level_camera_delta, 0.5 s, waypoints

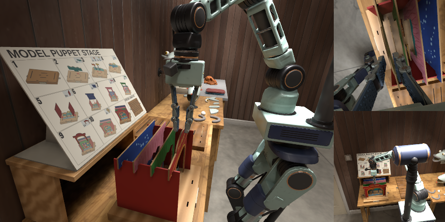R 51 209 484, 0 100 -1, -96 0 27, 20. Base. Camera 448, 1 33 94, 100 -3 0

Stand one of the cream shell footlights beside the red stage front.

R567495671500501501500
